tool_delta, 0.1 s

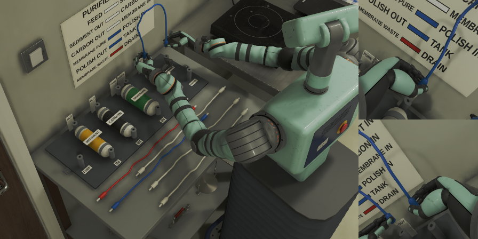R -25 1273 1397, -93 10 -36, -37 -6 93, 10, tips 13 27 104, 18 50 105, 3 50 105. L -114 1286 1337, -1 15 99, 100 2 1, 10, tips 13 -29 105, 18 -51 105, 4 -51 105. Base. Camera 1411, 1 78 62, 100 -2 0

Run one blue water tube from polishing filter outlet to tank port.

R469498503500499497490t501511497i500493498m500495498 L480500502500498501490t501488496i500508497m499504498 B500500500
